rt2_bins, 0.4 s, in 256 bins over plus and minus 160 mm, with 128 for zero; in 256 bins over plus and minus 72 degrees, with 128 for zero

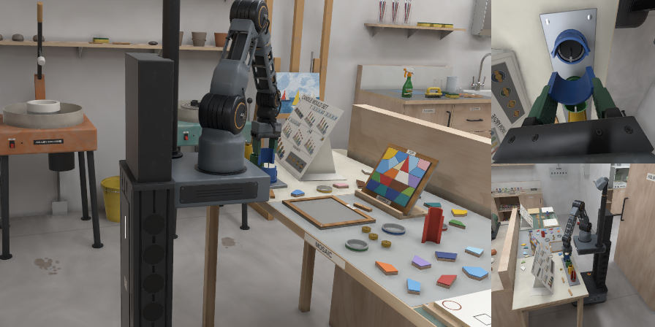R 307 248 966, -1 0 -100, -99 -16 1, 55. Base. Camera -440 -1468 1426, 35 90 -27, 93 -35 5

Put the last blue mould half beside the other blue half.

0 130 120 101 127 128 120 134 128 128 128
